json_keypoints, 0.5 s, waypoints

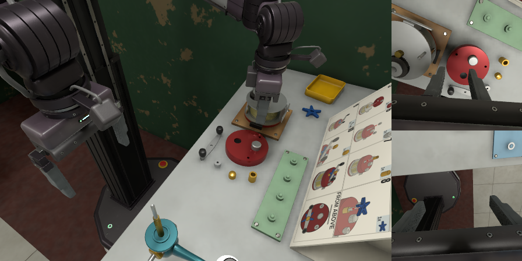R 209 -244 177, 0 0 -100, 0 -100 0, 110. L 380 90 108, 1 0 -100, 32 -95 0, 39. Base. Camera 485 -369 489, -39 60 -70, 86 51 -3
{"right": {"points": [209.2, -243.8, 297.1, 209.2, -178.6, 177.2, 209.3, -308.6, 177.0]}, "left": {"points": [379.2, 90.3, 227.8, 389.2, 62.1, 107.9, 370.5, 118.0, 107.7]}, "base": [0.0, 0.0, 0.000]}

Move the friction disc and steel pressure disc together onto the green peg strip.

{"right": {"points": [208.9, -243.6, 297.2, 209.1, -178.5, 177.2, 209.1, -308.5, 177.2]}, "left": {"points": [344.6, 175.8, 280.0, 357.9, 149.0, 160.2, 332.1, 202.0, 159.9]}, "base": [0.0, 0.1, 0.000]}
